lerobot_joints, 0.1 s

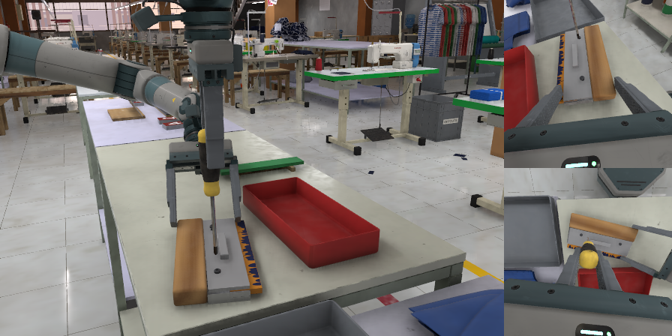R joints 116 60 -109 113 -77 88 58, 535 -357 203, 0 0 -100, 12 99 0, 31. L joints 73 14 -91 89 -77 42 -41, 551 -202 36, -15 -75 -64, -98 20 -1, 111. Torso joints 707. Base. Camera 384 -969 389, 31 90 -31, 94 -33 -2
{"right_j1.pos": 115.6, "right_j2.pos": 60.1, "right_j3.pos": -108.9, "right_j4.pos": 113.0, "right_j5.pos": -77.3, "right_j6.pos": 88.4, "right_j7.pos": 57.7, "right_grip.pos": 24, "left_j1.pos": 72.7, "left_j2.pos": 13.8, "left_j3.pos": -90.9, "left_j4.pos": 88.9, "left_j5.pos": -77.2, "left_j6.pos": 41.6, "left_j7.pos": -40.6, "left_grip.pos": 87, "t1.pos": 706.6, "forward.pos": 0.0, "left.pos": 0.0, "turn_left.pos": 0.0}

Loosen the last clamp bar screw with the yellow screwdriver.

{"right_j1.pos": 117.9, "right_j2.pos": 62.3, "right_j3.pos": -111.5, "right_j4.pos": 113.2, "right_j5.pos": -77.6, "right_j6.pos": 88.2, "right_j7.pos": 94.3, "right_grip.pos": 0, "left_j1.pos": 72.8, "left_j2.pos": 13.8, "left_j3.pos": -90.9, "left_j4.pos": 88.8, "left_j5.pos": -77.2, "left_j6.pos": 41.6, "left_j7.pos": -40.6, "left_grip.pos": 83, "t1.pos": 706.5, "forward.pos": 0.0, "left.pos": 0.0, "turn_left.pos": 0.0}
